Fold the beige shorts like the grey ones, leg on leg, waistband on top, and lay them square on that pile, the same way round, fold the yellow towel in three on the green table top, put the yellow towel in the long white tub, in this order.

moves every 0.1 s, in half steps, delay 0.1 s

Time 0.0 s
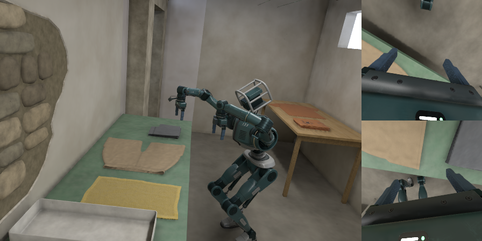C518 R510658745500600500469500595110e562618797 L574658663500600500531500405110e629616613

hold
B501500494
B505499480
B510497462
B513496448
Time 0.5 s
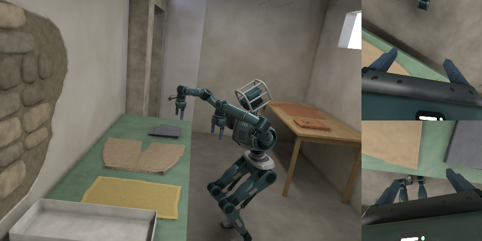C518 R510657750500600500473500596110e563618799 L571658666500600500527500404110e626616614

B515495440
B515495440
B513496448
B509498463
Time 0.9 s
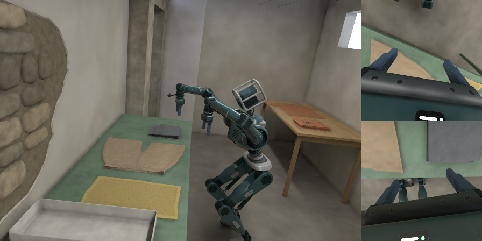C518 R509658775500600500490500599110e569618814 L554658682500600500510500401110e601616621

B504499482
hold
hold
hold
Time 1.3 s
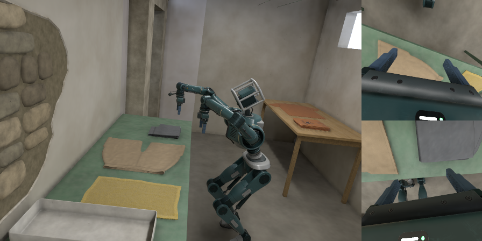C518 R510658782500600500494500600110e573618820 L551658687500600500505500400110e591616625

hold
hold
B504502500
B511506502
B521512503
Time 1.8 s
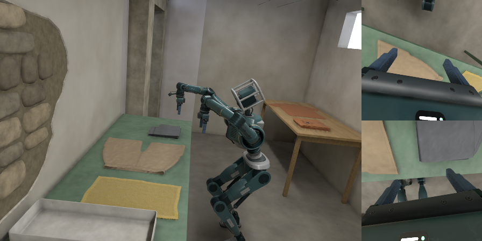C518 R510657782500600500494500600110e573618819 L551658687500600500505500400110e591616624

B531518504
B540523506
B547526507
B552529508
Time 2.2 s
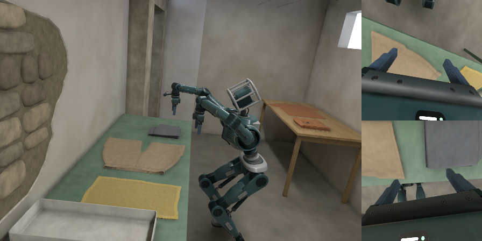C518 R497657772500600500493500600110e560618811 L539658678500600500507500400110e581616616

B555531508
B558533508
B558533508
B557533509
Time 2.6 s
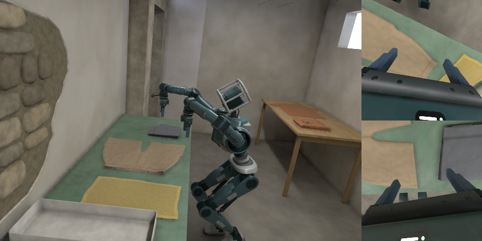C518 R473658754500600500491500600110e535618794 L518658660500600500509500400110e561616600

B554531508
B551529507
B545526507
B538522506
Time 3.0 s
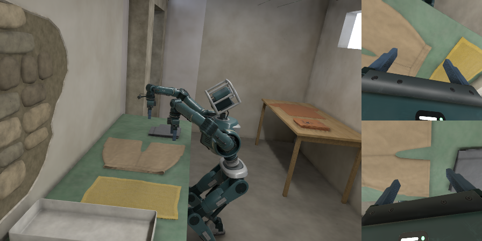C518 R450658735500600500488500599110e511618776 L497658642500600500511500401110e541616583

B529516504
B521511503
B511506502
hold
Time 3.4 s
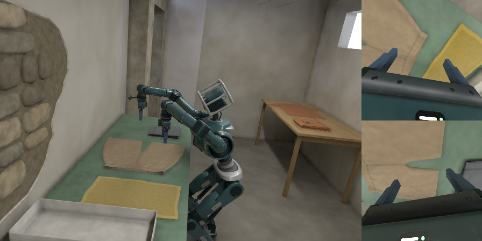C518 R437658724500600500487500599110e497618766 L485658632500600500513500401110e530616573

hold
hold
hold
hold
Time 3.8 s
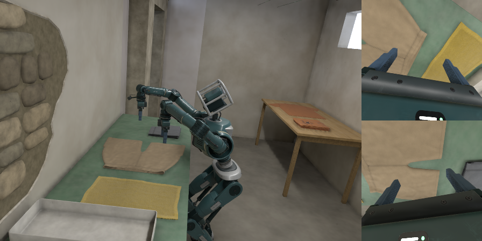C518 R436658723500600500487500599110e496618765 L485658631500600500513500401110e530616572

hold
R487506506500502504500 L479506504500502504500
R474510512500502507494 L456510507500502507494
R466516517499504509500 L441514509499502509500
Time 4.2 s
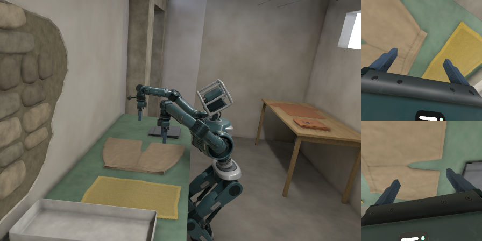C518 R435658723499600500487500599110e496618765 L483658631499600500512500401110e529616573

R465516516498504511491 L436516510498504511496
R461518519499504513500 L432518513500504512500
R458520519499504513496 L427520512499504513496e473504526
R454522522499504513500 L424522510498506515500e473506526
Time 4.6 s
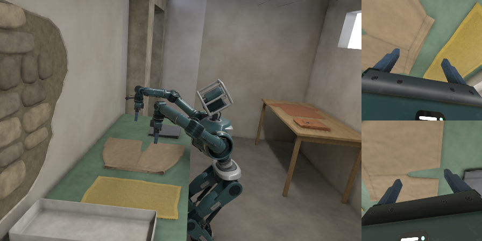C518 R428661727491600500490499599100e495620766 L469661634492600500510501401100e522618577

R453522521501506514495 L423522512500506516495e471510525
R453524521500506516500 L422526514500504516500e468516525
R451528520500506516495 L420528513500504516495e469516528
R450530521499506518500 L420530513500506516500
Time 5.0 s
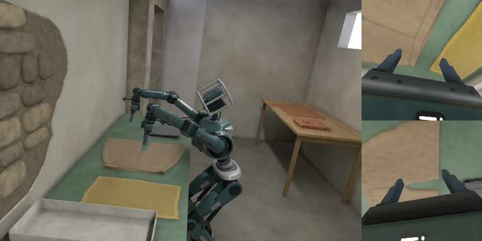C518 R418666732481598500494498600091e494623767 L453667637481598500506501400091e516620583

R449530519499506518495 L420530513500506519495
R449530519499506518500 L421530511500506519500
R449532519500506519494 L423532512500506519494
R452534518500506519500 L426534511498506520500
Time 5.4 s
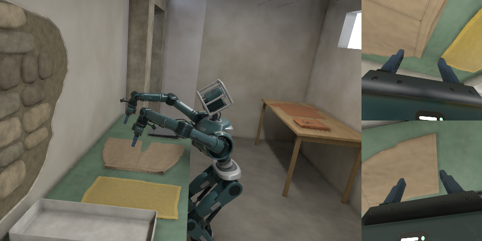C518 R407673736469595501498499600081e492628768 L436673640469595501502502400081e509625589

R452534518499506518495 L429534509498506520495
R451534515499506518500 L434534509500508519500
R453534512499506518495 L437534509500508519495
R455534508499506521500 L439536508500506519500
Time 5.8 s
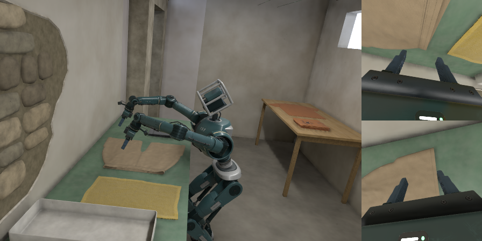C518 R397680740456590502503499600070e490632768 L420680642457590503496501400070e504631594

R455534508499506521496e490516494 L445536507500506519497
R457536505500506516500e489518487 L450536505499504518500
R461534502500504516500e487520487 L454534503500504516500
R463536503501502514500 L457534505501502514500
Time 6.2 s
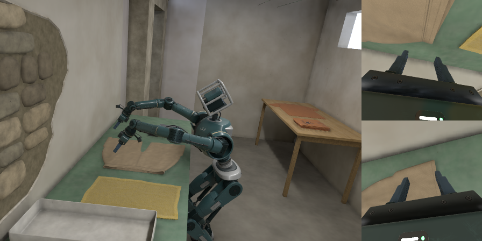C518 R387688742445583504508500600061e488637766 L408688643445584504492500400062e500637598

R465536504500502512500 L461534502502500513500
R467536501501500510500 L466534503500500512500
R469534500501500510500 L467534501501500510500
R473532502501500510500 L471534501501500510500
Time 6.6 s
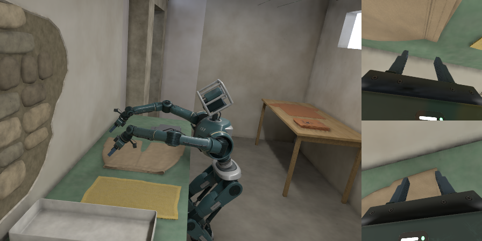C518 R380696743438578505509500600061e485642763 L400696644438578505491500400062e497644602

R474530501499500509500 L476532502501500510497
R476528502499500509500 L480528502499500509497
R480528502500500507500 L483526501500500507500
R483526501500500507500 L485524502500500507500
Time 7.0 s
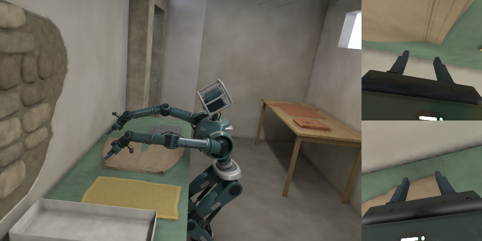C518 R374702743432574505509500600061e482648760 L394703645433574506491500400059e496649605

R486520501500500507500 L488522500501500505500
R492512502 L493512500501500503500
hold
hold
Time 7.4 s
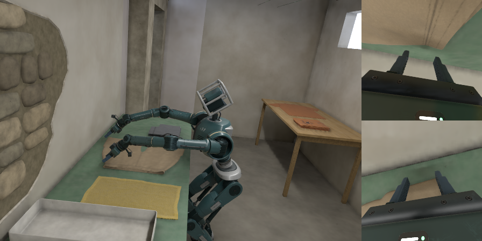C518 R371707743429571506509500600061e481652758 L392707645430571506491500400059e495653606

hold
R503502499 L502502501
R504504500 L505504503
R506506501 L507506504
R508508502 L507508504
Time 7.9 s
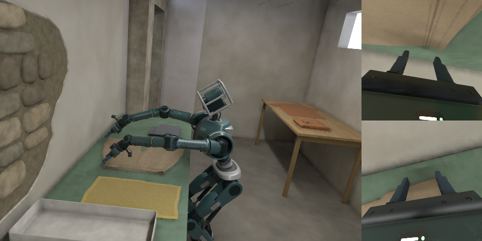C518 R372707743429571506509500600061e482652758 L392707645430571506491500400059e495653606

R509510501 L507508504
R509510501 L507510504e500496500
R507508500 L505510503499500502500e500496500
R504508500 L505510503e501498498
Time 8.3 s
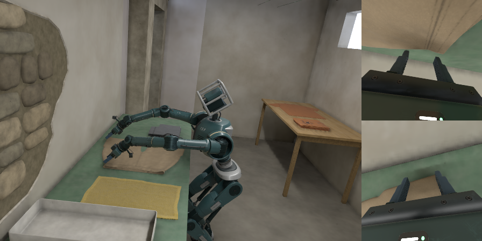C518 R373709743429571506509500600061e482651760 L394709646430571506491500400059e495652606

R504510500 L503510502
R503512502 L502510501
R502510501 L501510503
R500512500e499514502 L502510501
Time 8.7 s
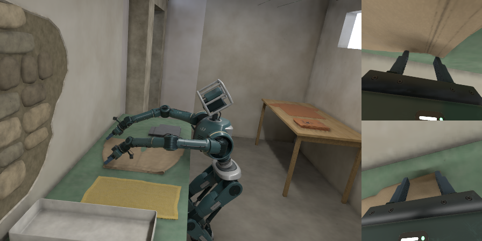C518 R374711744429571506509500600061e482651761 L394711647429570506491500400059e495652606

R500512500e497514501 L500512500
R500512500e497510498 L500512500
R500510500e498506499 L500512500
R500512500e500508500 L500512500
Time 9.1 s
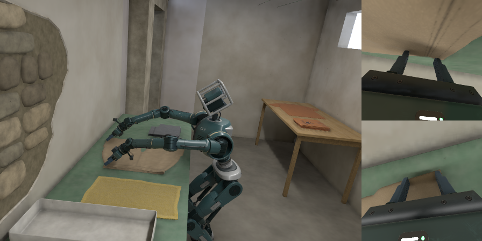C518 R374713744430571506509500600061e482653761 L394713647429570506491500400059e495654606

R499512502 L500512500
R500512500503500499497 L500514500
R500496500500500500500 L500500500
R500496500
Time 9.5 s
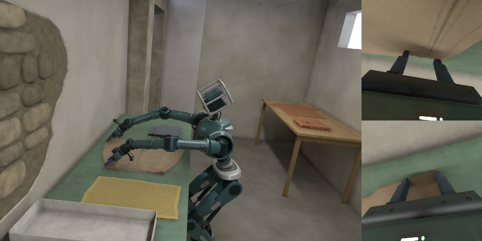C518 R374715744429570506508500600059e482655760 L394714647429570506491500400059e495654606

hold
hold
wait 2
R500502500501500498500 L502502501
R500506500 L502504501
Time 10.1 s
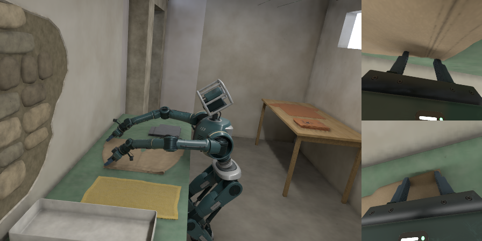C518 R374715744429571506508501600058e482654761 L394714647429570506491500400059e495654606

R500508500 L500506500
R500508500
R500510500 L500508500
R500512500
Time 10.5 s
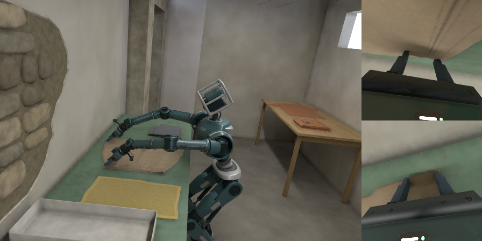C518 R374715744430571506508500600058e482655761 L395714647429570506491500400059e495654606

hold
L500510500
R500512500500500500496 L500510500501500498495
hold
